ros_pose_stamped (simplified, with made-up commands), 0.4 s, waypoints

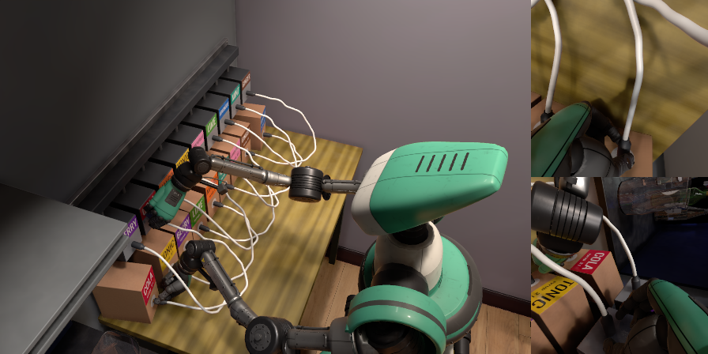R 707 -15 280, 68 -12 -73, -4 98 -20, 16, tips 16 25 124, 15 69 125, 6 44 71, -10 41 61, -22 40 55. L 674 102 56, 62 68 -39, -1 51 86, 2, tips 19 -36 124, 16 -60 126, 7 -45 63, -10 -43 56, -22 -42 51. Base. Camera 156 760 1264, 21 -70 -68, -96 -29 0
right_pose: {position: {x: 0.7071, y: -0.0151, z: 0.2801}, orientation: {x: -0.055, y: 0.928, z: -0.086, w: 0.359}}
right_gripper: {position: 0.0160}
right_thumb: {thumb_x: 0.0163, thumb_y: 0.0254, thumb_z: 0.1241}
right_index: {index_x: 0.0151, index_y: 0.0692, index_z: 0.1252}
right_middle: {middle_x: 0.0065, middle_y: 0.0437, middle_z: 0.0708}
right_ring: {ring_x: -0.0104, ring_y: 0.0414, ring_z: 0.0606}
right_little: {little_x: -0.0216, little_y: 0.0396, little_z: 0.0555}
left_pose: {position: {x: 0.6742, y: 0.1024, z: 0.0562}, orientation: {x: 0.161, y: 0.819, z: 0.470, w: 0.287}}
left_gripper: {position: 0.0021}
left_thumb: {thumb_x: 0.0189, thumb_y: -0.0356, thumb_z: 0.1236}
left_index: {index_x: 0.0165, index_y: -0.0602, index_z: 0.1263}
left_middle: {middle_x: 0.0067, middle_y: -0.0452, middle_z: 0.0628}
left_ring: {ring_x: -0.0100, ring_y: -0.0432, ring_z: 0.0558}
left_little: {little_x: -0.0218, little_y: -0.0416, little_z: 0.0508}
base: {forward: 0.0000, left: 0.0000, turn_left: 0.000}

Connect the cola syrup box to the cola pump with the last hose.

right_pose: {position: {x: 0.7098, y: -0.0155, z: 0.2780}, orientation: {x: -0.055, y: 0.928, z: -0.086, w: 0.358}}
right_gripper: {position: 0.0171}
right_thumb: {thumb_x: 0.0133, thumb_y: 0.0234, thumb_z: 0.1240}
right_index: {index_x: 0.0149, index_y: 0.0689, index_z: 0.1252}
right_middle: {middle_x: 0.0065, middle_y: 0.0434, middle_z: 0.0745}
right_ring: {ring_x: -0.0095, ring_y: 0.0395, ring_z: 0.0656}
right_little: {little_x: -0.0211, little_y: 0.0384, little_z: 0.0568}
left_pose: {position: {x: 0.6945, y: 0.1043, z: 0.0582}, orientation: {x: 0.184, y: 0.788, z: 0.519, w: 0.275}}
left_gripper: {position: 0.0000}
left_thumb: {thumb_x: 0.0203, thumb_y: -0.0747, thumb_z: 0.1022}
left_index: {index_x: 0.0247, index_y: -0.0165, index_z: 0.0993}
left_middle: {middle_x: 0.0067, middle_y: -0.0451, middle_z: 0.0628}
left_ring: {ring_x: -0.0099, ring_y: -0.0428, ring_z: 0.0558}
left_little: {little_x: -0.0214, little_y: -0.0414, little_z: 0.0511}
base: {forward: 0.0004, left: -0.0002, turn_left: -0.001}
